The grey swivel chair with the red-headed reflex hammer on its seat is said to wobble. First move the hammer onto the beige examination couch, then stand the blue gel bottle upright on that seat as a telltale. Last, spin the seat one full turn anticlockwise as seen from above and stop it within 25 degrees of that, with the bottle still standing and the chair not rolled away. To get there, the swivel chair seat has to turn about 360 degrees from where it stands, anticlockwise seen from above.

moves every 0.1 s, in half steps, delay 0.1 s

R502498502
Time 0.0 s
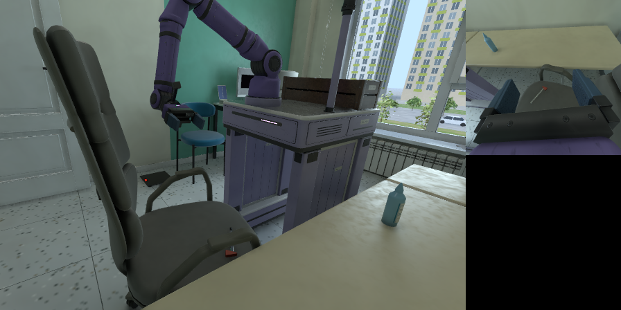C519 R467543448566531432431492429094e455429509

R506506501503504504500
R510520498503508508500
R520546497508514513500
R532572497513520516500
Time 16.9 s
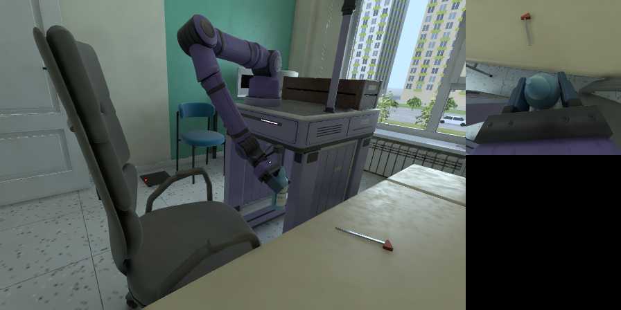C519 R547592435565557449438500421049e469472472

R392522510500526502500e444516552
R392526510500526500500
R394526510500526500500
R394528510500526500500
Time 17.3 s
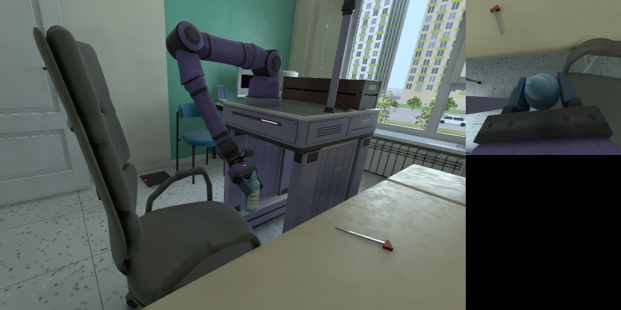C519 R523598437553557437424500435049e456476484

R394530510500528500500
R393534512500530500500
R396534511500528500500
R394538512498530502500
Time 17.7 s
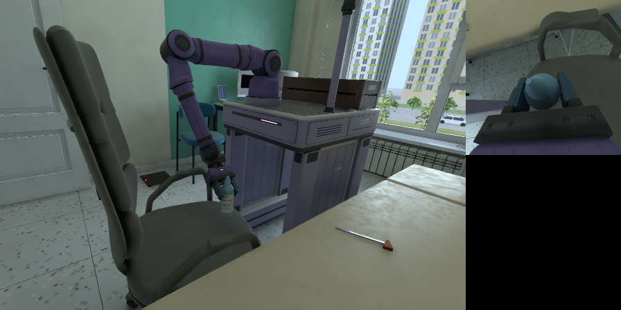C519 R500605440539557428412501453049e447481495

R398542511498530502500
R413548511500528500500e476546541
R426552508500526500500e483552533
R450552506500520500500e493552519
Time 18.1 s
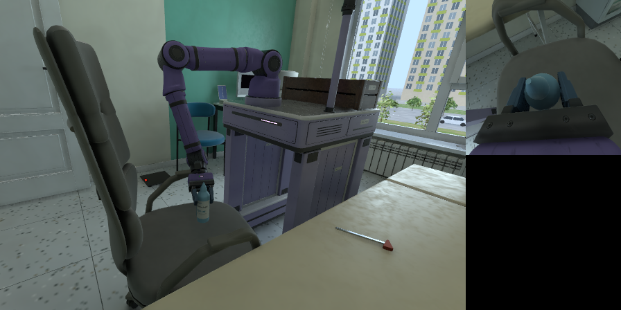C519 R478615442522557421404500473049e441489504

R472548505500514500500e499548508
R489540504e503540504
R500528502e504530499
R502516500e504518499
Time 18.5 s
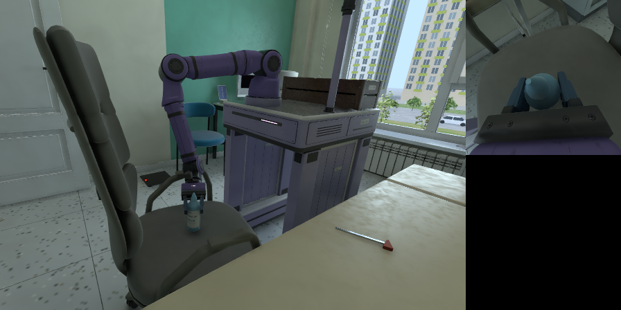C519 R470626443514557419401500484049e440500507

R502508500e502510500
hold
R502502502
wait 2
R502500502500502502533
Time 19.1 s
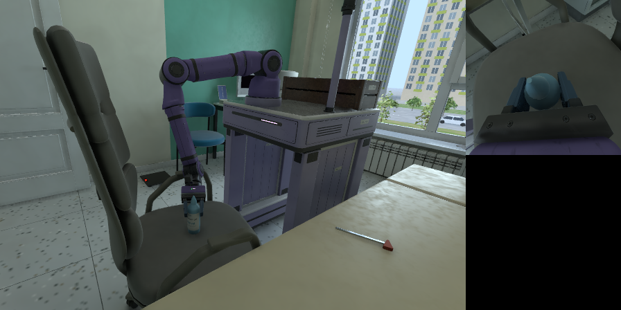C519 R470629443514556419401500484049e440502507

R502498502
R501492508
R497484519
R495472533
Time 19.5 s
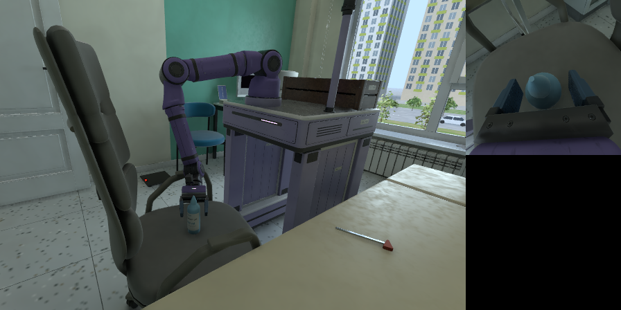C519 R470628444513557419401500484082e440501507

R493458544502498500500
R488446551503490506500
R485438555504480511500
R477428555506468521500
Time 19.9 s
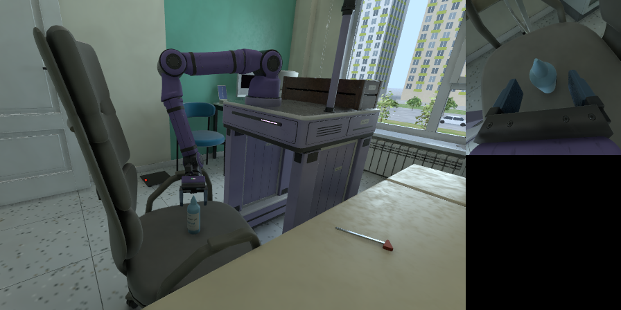C519 R468620453514558420402498481082e437492512

R468420550507458529500
R460416541508454533500
R453414534506454537500
R446410529505452540500
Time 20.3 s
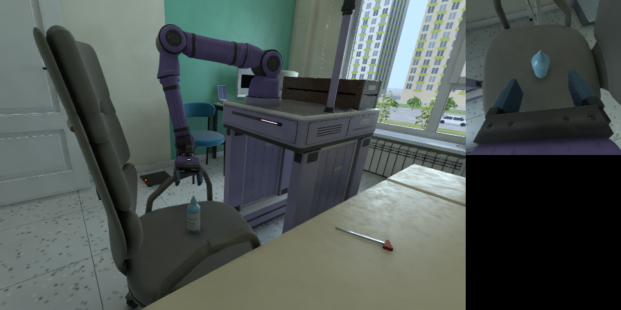C519 R461604464523565428413481455082e438468512

R444412526503454540500
R443412522501454542500
R444412520501454542500
R442410518501454542500
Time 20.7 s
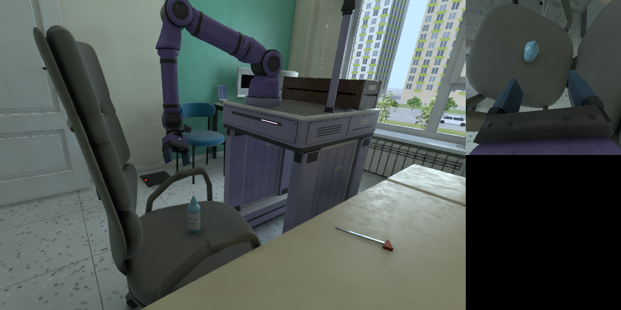C519 R449585470525575438444460428082e445444512

R442412518499456541500
R440412518499456543500
R440410516501456542500
R442408514501456542500
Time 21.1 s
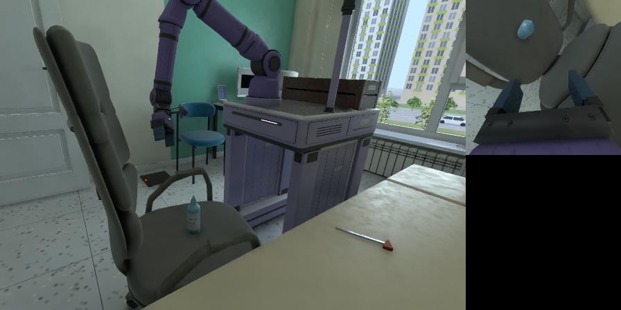C519 R436565474519582446487448416082e455425514

R442410514501456542500
R442410514503454540500
R441410512505454540500
R443410510505456540500
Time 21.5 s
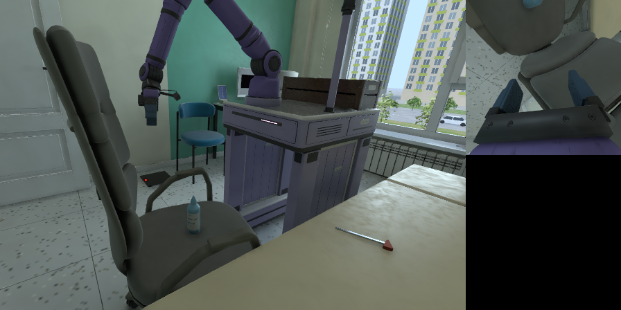C519 R422545478509588453533453418082e465410517

R443410512504456538500
R443408512506456537500
R443410512509456539500
R444408507511456539500e537468506
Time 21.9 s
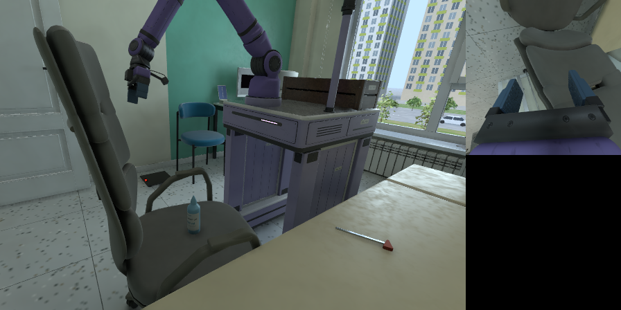C519 R409526480498591458570471435082e473400522

R442406508513456538500
R444404507515456538500
R446408507517458538500
R450412502519460537500
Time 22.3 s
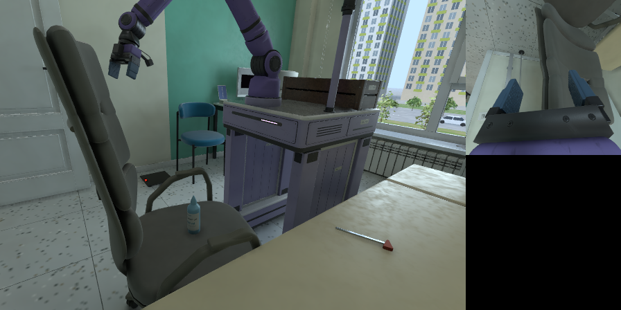C519 R396505482484592464593501463082e481393524

R453420500520464533500
R465440498517472526500
R479462497511482516500
R490478500506492509500
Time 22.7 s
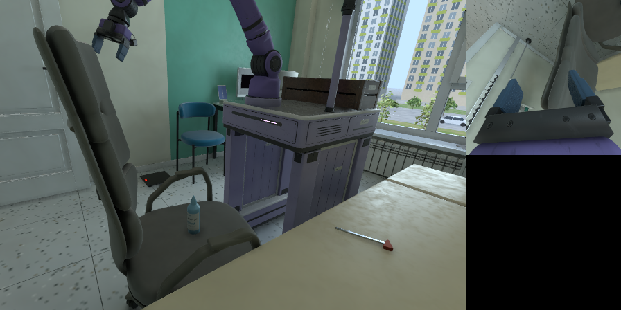C519 R385489482471591471596527491082e486390525

R500492500
hold
hold
hold
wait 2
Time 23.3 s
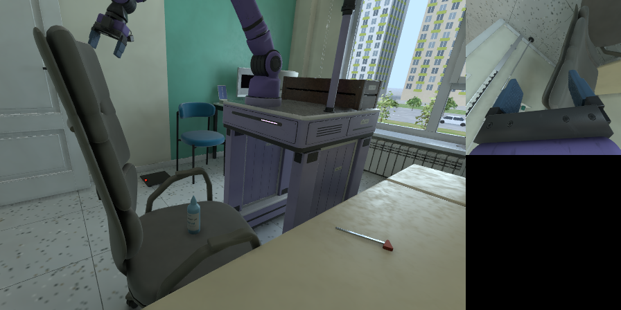C519 R384486482469591472595531495082e486390524

R504498499
hold
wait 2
R502504489500500502460
R502514477498502502460
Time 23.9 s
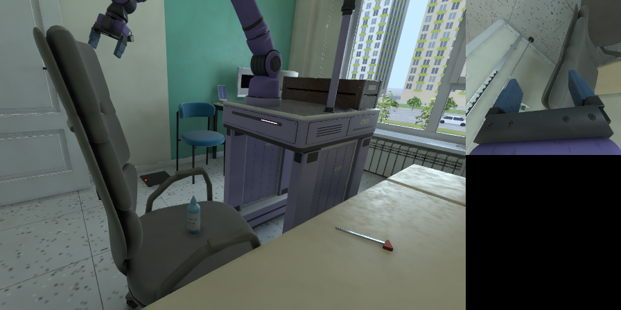C519 R384487482469591472595531495082e486390524

R502524463498504502460
R500528453498504502460
R502526441498502500465e493526457
R503518433496502501500
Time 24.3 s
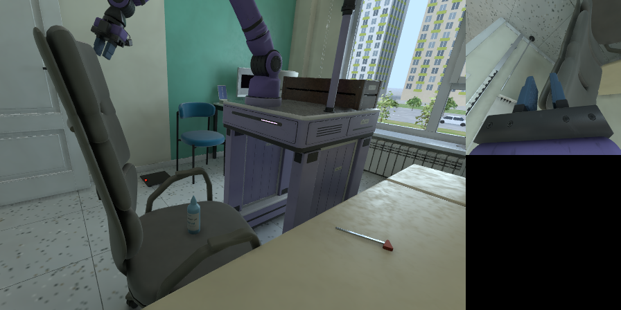C519 R384492474467590472594532493014e485393519

R498510429496498503500
R491500433494492503500
R488496419489492504500
R493500400482494503500
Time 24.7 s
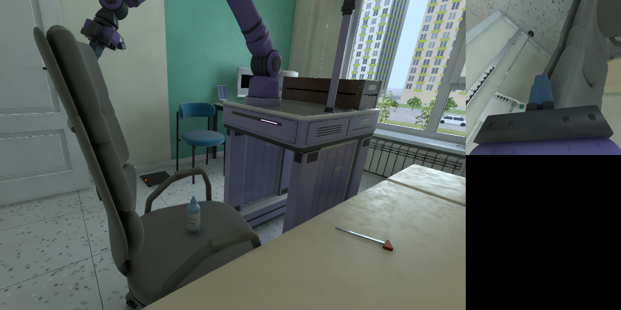C519 R382494460467589469594533494000e483398512

R499498385480496503500
R507496375478494504500
R522496356476492500500
R536496352475492496500e486544456
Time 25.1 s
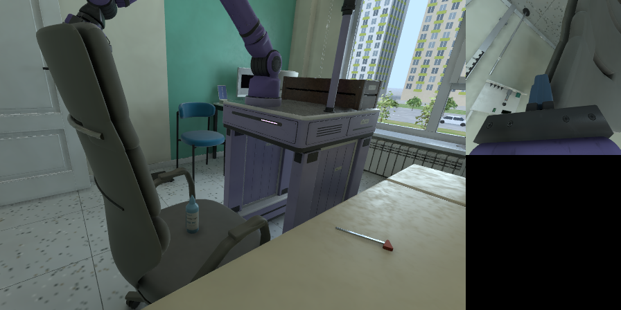C519 R381495435466583455594534493000e478406506

R554496353475490494500e494542454
R569494356476488492500
R583494366480486487500
R596496374481486483500
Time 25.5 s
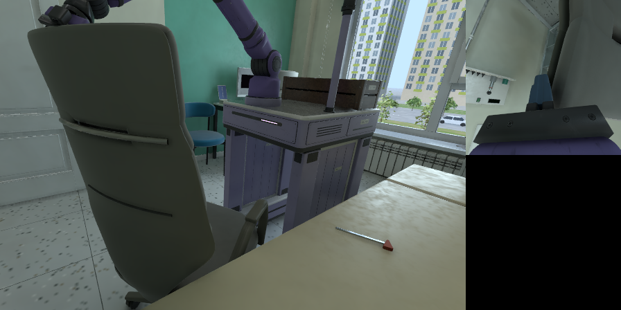C519 R391494402474574438596529494000e476415497

R609496386483484481500
R621496398484482480500
R638496406488478478500e519518468
R645496421492476477500e523514468
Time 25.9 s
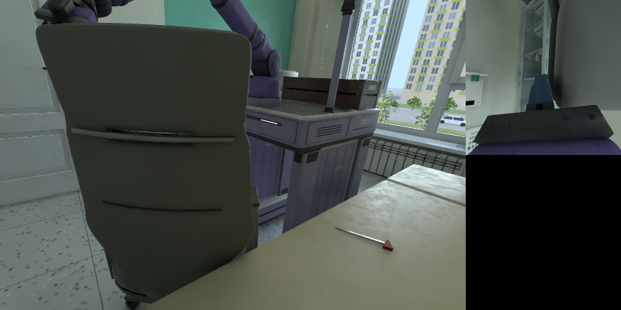C519 R414494376492567427599515503000e477421490

R648496440496474476500e522506476
R651498458498474476500e521502480
R657498471502472475500e524498484
R658498485504468475500e524494486
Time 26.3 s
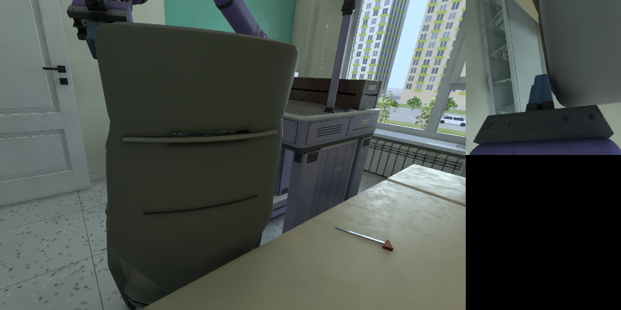C519 R446494361518563425598497521000e482422484

R657498502506466477500
R651498517509468480500
R652496533511466482500
R650496546513464484500
